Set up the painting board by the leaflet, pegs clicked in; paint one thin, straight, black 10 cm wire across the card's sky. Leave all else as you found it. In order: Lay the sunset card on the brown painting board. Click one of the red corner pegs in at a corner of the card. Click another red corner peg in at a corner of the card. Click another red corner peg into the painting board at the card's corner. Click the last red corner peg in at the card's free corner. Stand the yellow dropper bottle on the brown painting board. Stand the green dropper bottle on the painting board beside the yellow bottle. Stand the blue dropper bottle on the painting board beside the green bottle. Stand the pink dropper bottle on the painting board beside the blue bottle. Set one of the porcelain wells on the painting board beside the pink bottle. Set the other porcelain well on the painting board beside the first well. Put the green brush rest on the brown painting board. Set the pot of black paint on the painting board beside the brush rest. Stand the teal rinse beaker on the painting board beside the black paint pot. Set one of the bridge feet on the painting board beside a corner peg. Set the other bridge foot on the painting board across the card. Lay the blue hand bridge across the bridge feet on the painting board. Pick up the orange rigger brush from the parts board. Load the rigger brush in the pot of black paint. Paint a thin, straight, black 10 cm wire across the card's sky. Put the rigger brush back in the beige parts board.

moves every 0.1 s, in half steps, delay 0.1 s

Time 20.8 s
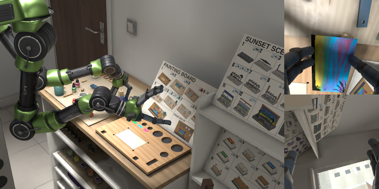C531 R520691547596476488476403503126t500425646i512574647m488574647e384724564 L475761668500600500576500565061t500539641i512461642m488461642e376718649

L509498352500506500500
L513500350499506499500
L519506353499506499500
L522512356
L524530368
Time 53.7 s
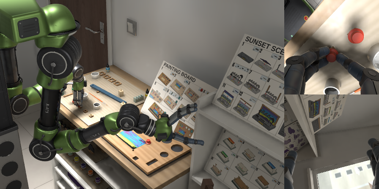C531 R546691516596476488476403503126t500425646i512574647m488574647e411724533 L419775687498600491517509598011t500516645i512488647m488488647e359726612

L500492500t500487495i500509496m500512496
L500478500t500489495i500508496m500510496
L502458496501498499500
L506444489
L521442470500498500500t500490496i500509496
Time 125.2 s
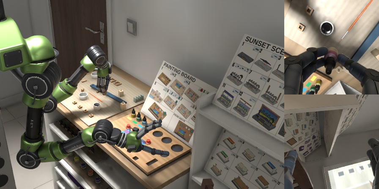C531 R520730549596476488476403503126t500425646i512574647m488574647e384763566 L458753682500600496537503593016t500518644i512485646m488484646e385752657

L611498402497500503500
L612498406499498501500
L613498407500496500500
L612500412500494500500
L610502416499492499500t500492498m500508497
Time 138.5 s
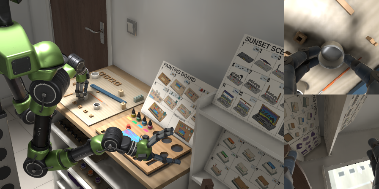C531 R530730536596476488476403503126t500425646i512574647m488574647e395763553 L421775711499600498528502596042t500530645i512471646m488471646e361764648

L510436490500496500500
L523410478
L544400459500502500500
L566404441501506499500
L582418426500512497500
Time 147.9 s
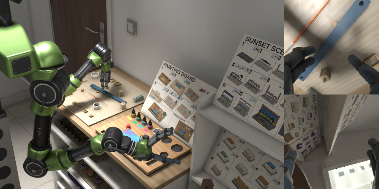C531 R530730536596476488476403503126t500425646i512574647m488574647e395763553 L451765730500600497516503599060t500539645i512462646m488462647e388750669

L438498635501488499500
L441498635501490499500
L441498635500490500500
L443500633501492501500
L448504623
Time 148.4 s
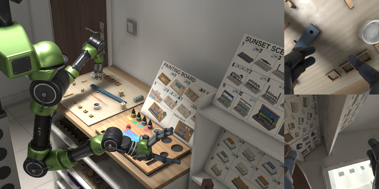C531 R530729536596476488476403503126t500425646i512574647m488574647e395763553 L439765757500600497509503600060t500539645i512462646m488462646e386743683

L459512599501496499500
L471518571
L483516540
hold
hold
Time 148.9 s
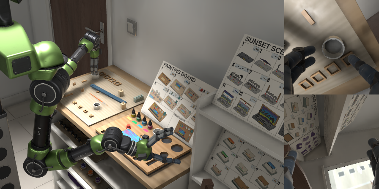C531 R530729536596476488476403503126t500425646i512574647m488574647e395763553 L432768774500600497506503600060t500539645i512462646m488462647e385739691

hold
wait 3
L500498497
L502498496
hold
hold
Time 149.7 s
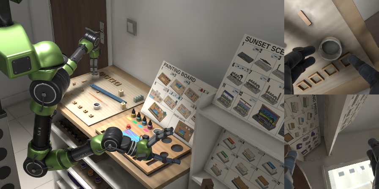C531 R530729536596476488476403503126t500425646i512574647m488574647e395763553 L433769775500600497506503600060t500539645i512462646m488462647e385739691

hold
hold
L496514496
L492530494501500501500t500496500i500504500m500504500
L492536494t500495500i500505500m500505500
L493532496t500495500i500505500m500505500
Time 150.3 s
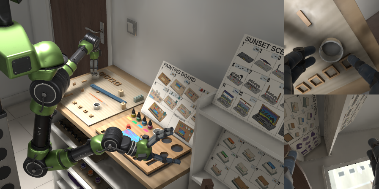C531 R530729536596476488476403503126t500425646i512574647m488574647e395763553 L432772774500600497506503600055t500536645i512465646m488465647e384740689

L497518497t500495500i500505500m500505500
Lt500495500i500505500m500505500
Lt500495500i500505500m500505500
Lt500495500i500505500m500505500
Lt500501500i500499500m500501500
Lt500496499i500503499m500503499
Lt500492498i500506499m500506499
Lt500488497i500509498m500508498
hold
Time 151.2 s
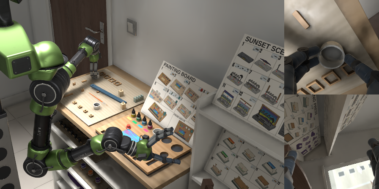C531 R530729536596476488476403503126t500425646i512574647m488574647e395763553 L432775774500600498506502600043t500531645i512471646m488471647e384741689

Li500509498m500509498
L500486497
L500462497
L509434483500504500500
L522410463500510500500
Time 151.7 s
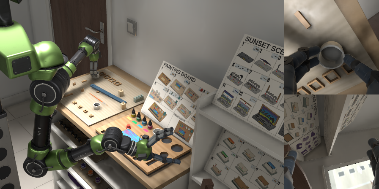C531 R530729536596476488476403503126t500425646i512574647m488574647e395763553 L432771774500600498506502600042t500530645i512471646m488471646e384740689

L540406435500516500500
L554416408500522500500
L564436390499524501500
L570456379499528501500
L575472375499530501500
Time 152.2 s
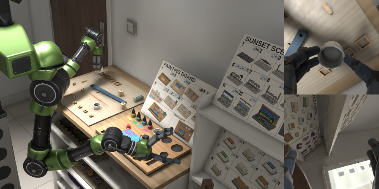C531 R530729536596476488476403503126t500425646i512574647m488574647e395763553 L442756757499600498520502598042t500530645i512471646m488471646e389741684

L575484372499532499500
L576492371499532499500
L576496371499532499500
L576498371500532500500
L578498372500534500500
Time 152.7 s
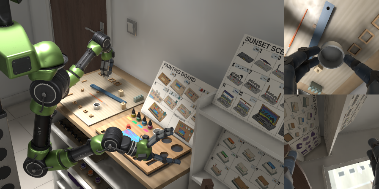C531 R530729536596476488476403503126t500425646i512574647m488574647e395763553 L458754732499600498541502591042t500530645i512471646m488471646e394745672

L576498371499534501500
L576498371497534500500
L575498372497534500500
L576498374499534499500
L576498374500534500500
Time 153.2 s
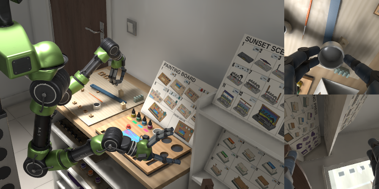C531 R530730536596476488476403503126t500425646i512574647m488574647e395763553 L473754706498600498561503579042t500530645i512471646m488471646e399746662

L576498371500534500500
L576498371499534499500
L576498371499532499500
L575498372499532499500
L575498372499532499500
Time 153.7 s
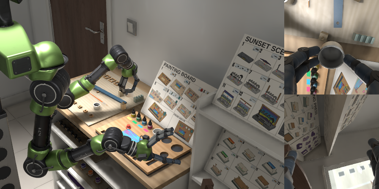C531 R530730536596476488476403503126t500425646i512574647m488574647e395763553 L489754681497600499577503563042t500530645i512471646m488471646e406744652

L575498372499532499500
L575498372499532499500
L576498374499530499500
L575498372500530500500
L575498372501528499500
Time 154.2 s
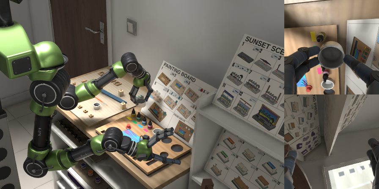C531 R530730536596476488476403503126t500425646i512574647m488574647e395763553 L504754656497600499589503545042t500530645i512471646m488471646e414738642

L575498372500528497500
L575500372499526499500
L575502372499526499500
L573508374499524499500
L573518376499524499500
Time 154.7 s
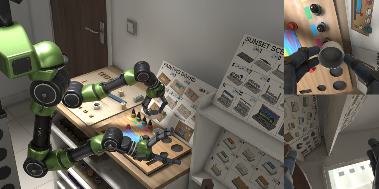C531 R530730536596476488476403503126t500425646i512574647m488574647e395763553 L520754630497600500596503528042t500530645i512471646m488471646e423727631

L567536385499522499500
L558558399500520497500
L543570424500516497500
L524570453
L511554479
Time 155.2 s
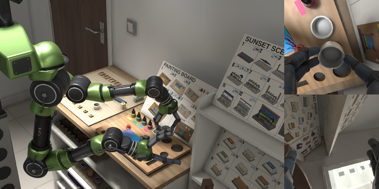C531 R530730536596476488476403503126t500425646i512574647m488574647e395763553 L531765611497600500599503515042t500530645i512471646m488471646e430715623

L502534493
hold
hold
hold
hold
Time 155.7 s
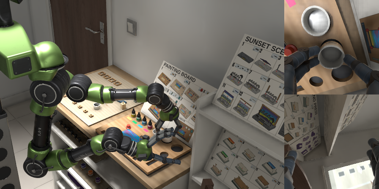C531 R530730536596476488476403503126t500425646i512574647m488574647e394763553 L532770610497600500599503515042t500530645i512471646m488471646e430715622

hold
hold
L496498504
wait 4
L496498501
L496500501
L496502501
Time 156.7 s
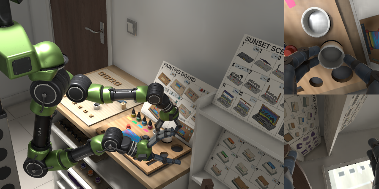C531 R530730536596476488476403503126t500425646i512574647m488574647e395763553 L531770611497600500599503515042t500530645i512471646m488471646e430715622

L496504501
L496504501
L497506500
L497506500
L497508500
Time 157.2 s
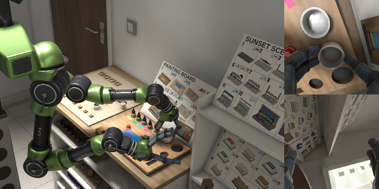C531 R530730536596476488476403503126t500425646i512574647m488574647e395763553 L531771611497600500599503515042t500530645i512471646m488471646e430715622

L497510500
L496512501
L497512500
L497510500
L497508500
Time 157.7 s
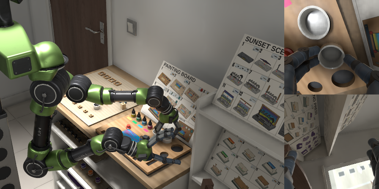C531 R530730536596476488476403503126t500425646i512574647m488574647e395763553 L531774611497600500599503515042t500530645i512471646m488471646e430715622

hold
L496500501
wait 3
Lt500495499i500504499m500504499
Lt500501500i500501500m500501500
Lt500501500i500498500m500498500
Lt500502500i500497500m500497500
Lt500503500i500496500m500496500
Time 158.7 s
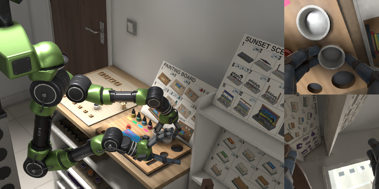C531 R530730536596476488476403503126t500425646i512574647m488574647e395763553 L531774611497600500599503515046t500532645i512469646m488470646e430715623

Lt500507500i500493500m500493500
Lt500508500
Lt500508500m500495500
Lt500503500
Lt500500501
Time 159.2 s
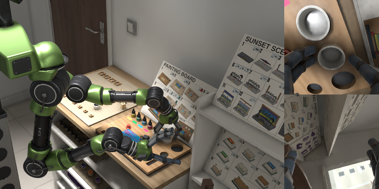C531 R530730536596476488476403503126t500425646i512574647m488574647e395763553 L531774611497600500599503515061t500541645i512463646m488463646e430716623

L497488500t500502500i500495500m500495500
L496472501t500503500
L488458511
L475452529500498500500t500501500
L459458550500496500500
